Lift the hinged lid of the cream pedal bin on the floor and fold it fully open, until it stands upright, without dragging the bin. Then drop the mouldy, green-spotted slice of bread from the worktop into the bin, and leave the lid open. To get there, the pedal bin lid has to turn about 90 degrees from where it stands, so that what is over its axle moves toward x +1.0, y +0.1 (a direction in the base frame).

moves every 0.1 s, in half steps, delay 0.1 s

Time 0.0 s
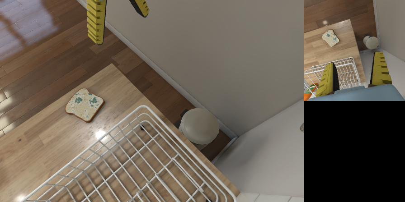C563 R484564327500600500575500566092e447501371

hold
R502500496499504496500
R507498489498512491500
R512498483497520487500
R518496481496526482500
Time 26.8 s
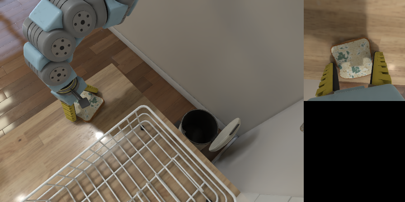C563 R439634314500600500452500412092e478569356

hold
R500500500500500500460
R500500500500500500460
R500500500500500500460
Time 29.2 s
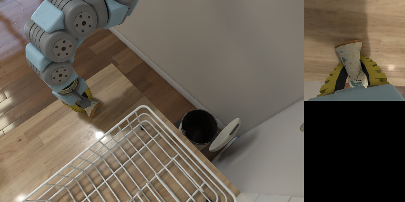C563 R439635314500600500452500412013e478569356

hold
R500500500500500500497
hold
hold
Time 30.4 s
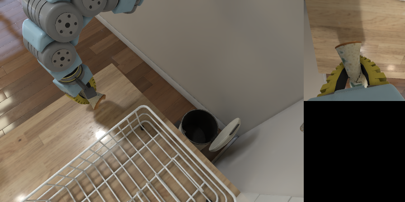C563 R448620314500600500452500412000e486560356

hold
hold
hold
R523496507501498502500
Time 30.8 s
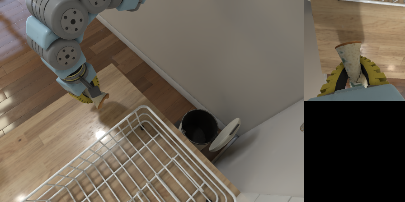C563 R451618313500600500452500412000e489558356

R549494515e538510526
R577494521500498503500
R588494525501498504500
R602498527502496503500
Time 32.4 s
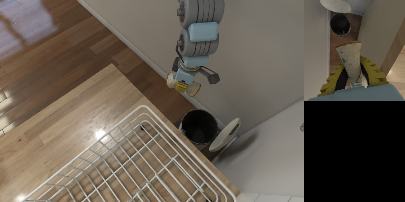C563 R528637331494600499462497407000e522568387

R575570505494494492500
R568574506493496491500
R571574503491496489500
R566578504490494487500
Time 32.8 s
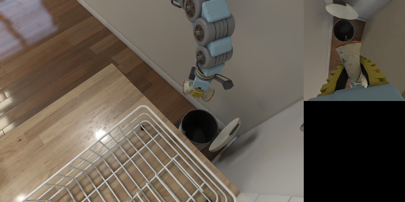C563 R544653333498600495466495406000e522576387

R562578502489494486500
R563578506488494484500
R564580511486494483500
R562576515484494479500
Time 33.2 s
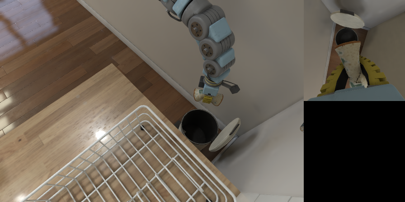C563 R559672335506599488470490405000e521584384

R559568514483492478500
R550552519486494478500e493538513
R537532515488496481500e491532525
R522518508493498488500e494520515
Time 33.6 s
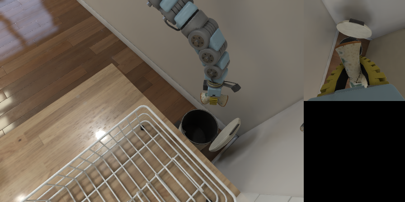C563 R570684339518596479472485405000e519591382

Re495510506
R502498496
hold
hold
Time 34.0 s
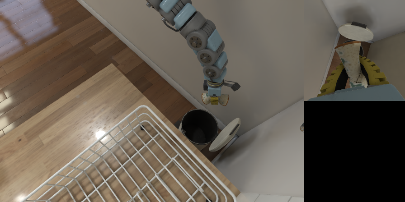C563 R572687340524594476472483405000e519594384

hold
hold
R500506500e500506500
R500514500e500514500
R500522500e498522501
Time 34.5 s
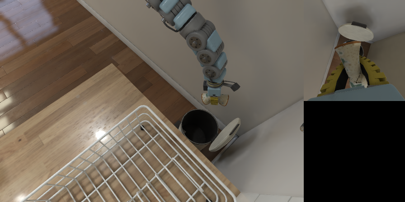C563 R572688340524594476472483406000e519595384

R500528500e500528500
R500536500e500536500
R502542499e500542500
R500548500e499540493
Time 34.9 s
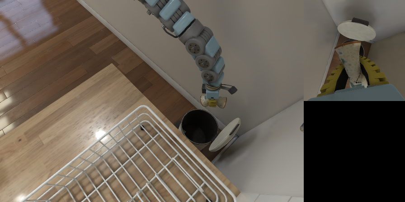C563 R572695340524594476472483406000e519601383

R501550502e500540490
R497548500e498544497
R500544500e498544501
R499542498e498542501
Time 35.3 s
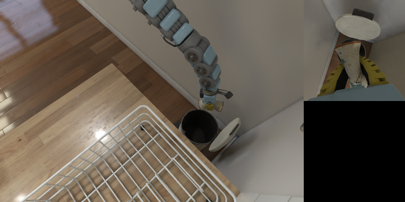C563 R573705340524594476472483405000e519611382

R500536500e498540504
R500540500e498540501
R500544500e499544498
R502544499e500544500
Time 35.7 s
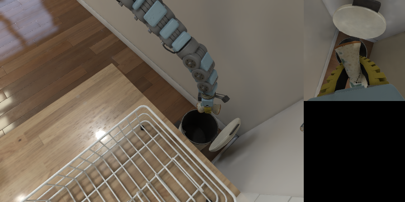C563 R572714340524594476472483406000e519620382

R500544500e498544501
R500544500e498544501
R500540500e499544506
R500540500e500542503
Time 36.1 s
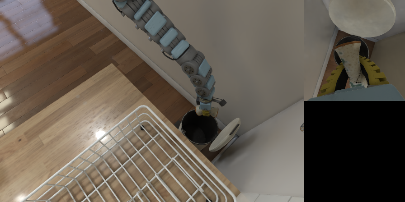C563 R572725340524594476472483405000e519630382

R498540501e498540501
R499542498e498542501
R500544500e500544500
R503542500e500542500
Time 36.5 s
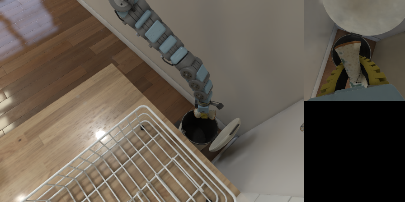C563 R572735340524594476472483405000e519639382

R500542500e498542501
R500544500e498544501
R500544500e500544503
R500534500e500536503
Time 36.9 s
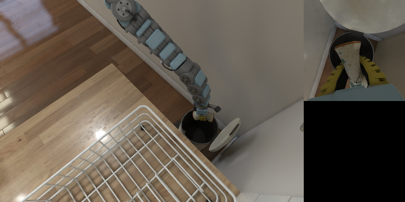C563 R572745340524594476472483405000e519649382

R500528500e498530501
R500538500e500536500
R500536500e500536500
R502530499e500530500
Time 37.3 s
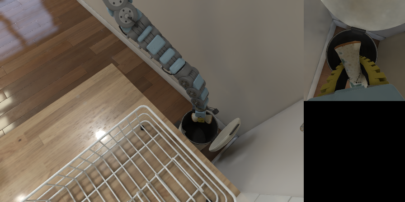C563 R572753340524594476472483405000e519658382

R500528500e498528501
R501534502e498536501
R500540500e500544503
R500536500e499544508
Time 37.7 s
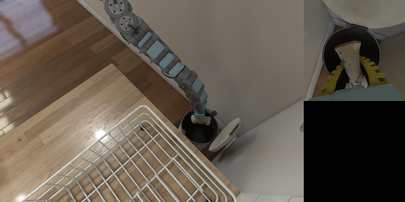C563 R572760340524594476472483406000e519665382

R500528500e500540513
R500520500e502528506
R502514499e498514501
Re502506496
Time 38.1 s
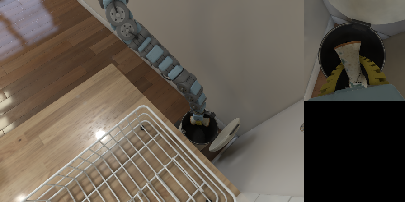C563 R572766340524594477472484405000e519673384

hold
hold
hold
hold
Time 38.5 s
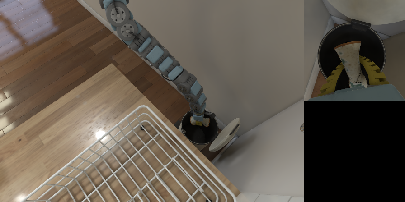C563 R572766340524594476472483406000e519674384

R500500500500500500540
R500502500500500500540
R500502500500500500540
R500500500500500500540
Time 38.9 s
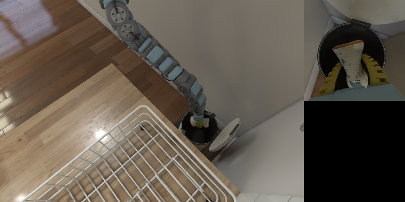C563 R572766340524594476472483406029e519674384

R501500502500500500540
R500500500500500500527
R499500498
hold
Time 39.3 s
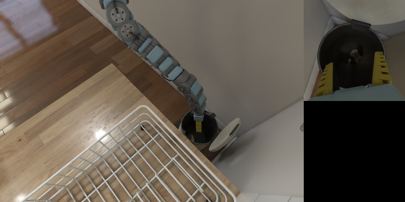C563 R573766340524594476472483406092e519674384

R500498503
R498476504504500502500
R496452505509502505500
R492428509515504509500
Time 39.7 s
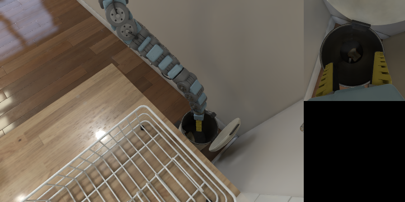C563 R572762340523595478472485405092e519673386

R491410517518504514500
R487404523519506515500
R484404525519506515500
R485420527518506514500
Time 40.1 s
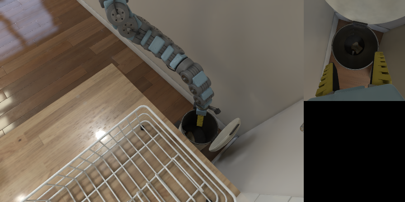C563 R570745343516598488470494405092e524665392

R487442523514504512500
R493468511
R498492507505500504500
R498500504
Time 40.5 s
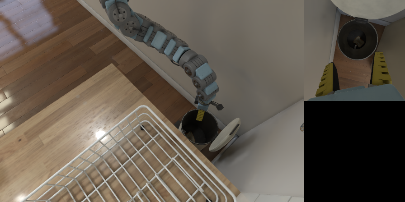C563 R567731348509600497467500406092e528657395

hold
R500500500
hold
hold
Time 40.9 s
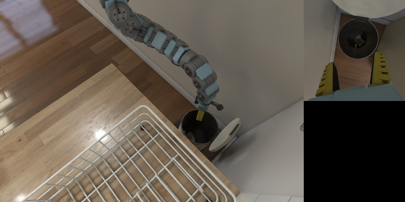C563 R567731348508600498467501406092e528657394

hold
hold
hold
hold
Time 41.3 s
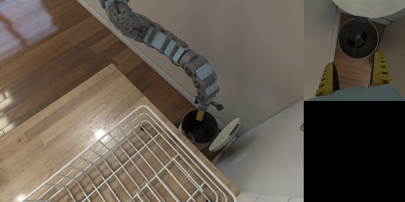C563 R567731348508600499467501406092e528657394

hold
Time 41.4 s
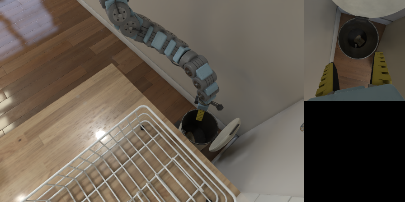C563 R567731348508600499467501406092e528657394

hold
hold
hold
hold
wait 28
done
